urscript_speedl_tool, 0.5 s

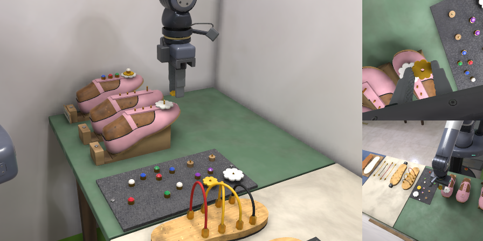R -3 340 861, 1 100 0, 39 0 -92, 29. Camera 508, 1 44 90, 100 -2 0

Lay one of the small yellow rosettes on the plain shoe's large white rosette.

speedl(in_tool([-0.034, -0.060, 0.034, -0.01, 0.00, -0.21]), a=5)
rq_move(201)
